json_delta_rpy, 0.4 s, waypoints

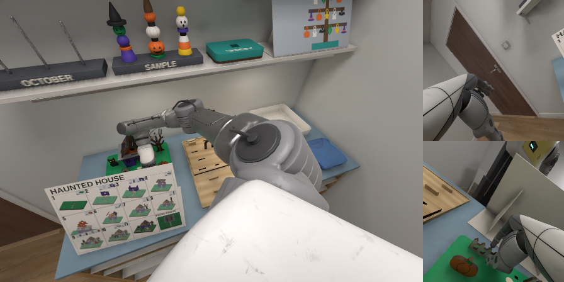R 571 -299 861, -13 10 -99, -77 62 16, 9, tips 16 33 134, 17 68 135, 7 48 72, -11 45 65. L 521 355 1042, 46 0 -89, -89 0 -46, 104, tips 9 10 133, 25 -112 135, 6 -113 135, -11 -113 131. Base. Head -58 47. Camera 98 -67 1570, 36 -58 -73, -85 -53 0

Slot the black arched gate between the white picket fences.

{"right": {"position": {"x": -8.8, "y": -25.6, "z": 49.6}, "rotation": {"roll": 0.1, "pitch": -0.3, "yaw": 0.0}, "grip": 0.07, "thumb": {"thumb_x": -0.2, "thumb_y": 0.2, "thumb_z": -0.2}, "index": {"index_x": -0.2, "index_y": -0.4, "index_z": -0.1}, "middle": {"middle_x": -0.5, "middle_y": -0.6, "middle_z": 6.8}, "ring": {"ring_x": 0.0, "ring_y": -1.5, "ring_z": 6.7}}, "left": {"position": {"x": -0.4, "y": -0.1, "z": 0.2}}, "base": {"forward": -0.1, "left": 0.0, "turn_left": 0.0}}
